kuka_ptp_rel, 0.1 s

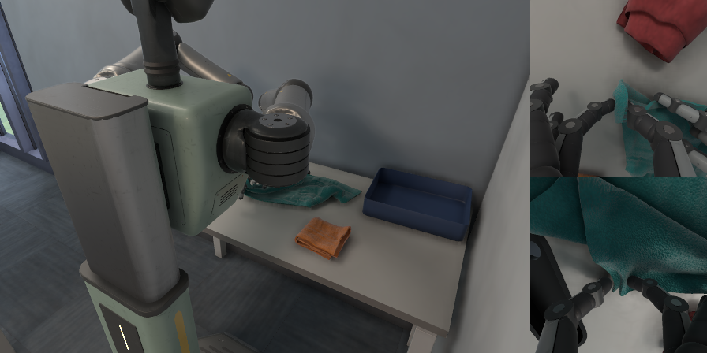R joints 90 -19 -130 40 -63 33 -20, 598 73 19, -7 1 -100, -99 9 7, 17, tips 0 -17 145, 23 102 129, 0 18 146, -23 102 130. L joints 106 22 -122 116 -61 3 5, 438 98 71, 0 0 -100, 100 9 0, 1, tips 0 9 145, 23 -77 145, 0 -10 148, -23 -78 145. Torso joints 680. Base. Camera -407 -509 726, 72 45 -52, 52 -85 -1

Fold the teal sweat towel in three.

R: PTP_REL {A1 0.05, A2 0.15, A3 0.18, A4 0.30, A5 -0.02, A6 -0.22, A7 0.07}
R: GRIP(9.9)
R: SET_thumb({thumb_x 0.0, thumb_y 0.9, thumb_z -0.1})
L: GRIP(0.0)
